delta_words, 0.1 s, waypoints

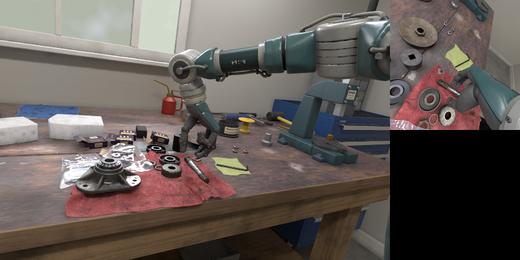R 25 234 649, -25 96 -10, 90 27 34, 31, tips 15 24 124, 23 70 125, 6 70 125, -10 40 66, -22 39 59. Camera 1147, 4 26 96, 99 -15 0

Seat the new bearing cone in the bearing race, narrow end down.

R right 3 down 2 away 36 tipnear 2 cw 2 tipleft 5 open 1t500499500i501499501m500500500l500500500
